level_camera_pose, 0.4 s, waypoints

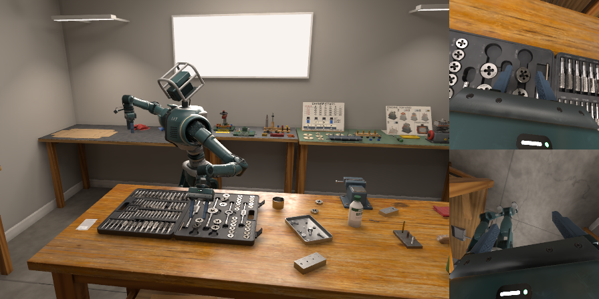R -654 516 2178, 0 100 -1, -45 1 89, 110. L -121 683 1255, -13 75 -65, -98 -1 19, 48. Base. Camera 756, 0 29 96, 100 1 0
R336629794500600499455501589110 L470671564487575435402499519048 B500500500

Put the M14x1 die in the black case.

L469670563514582444403500475048
